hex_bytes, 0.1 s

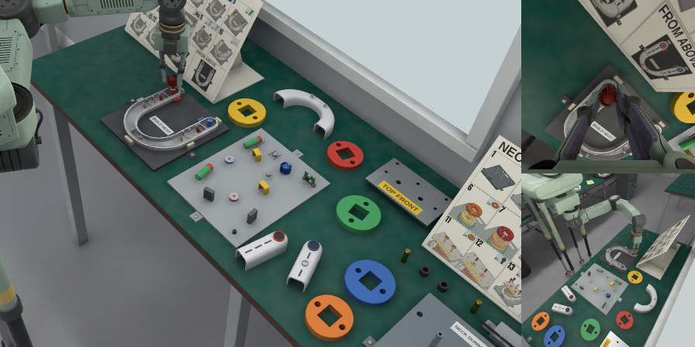R -130 1024 1297, 0 100 -1, 100 0 -3, 26. Base. Camera 1093, 7 73 68, 99 -10 0

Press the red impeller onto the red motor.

800800800800800800DC1800800800
